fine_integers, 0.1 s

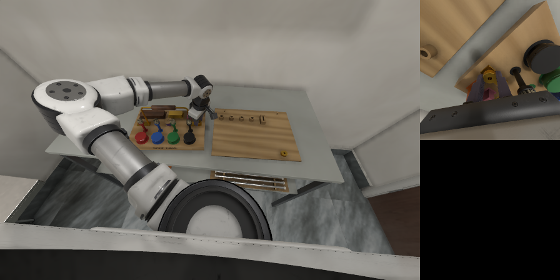R 714 97 61, 12 14 -98, -88 47 -4, 27. Base. Head 4 56. Camera 241 5 599, 56 4 -83, 7 -100 0
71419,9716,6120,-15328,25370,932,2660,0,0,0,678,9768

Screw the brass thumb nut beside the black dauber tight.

71232,9603,6021,-11633,27419,1318,4154,-14,-6,1,675,9767
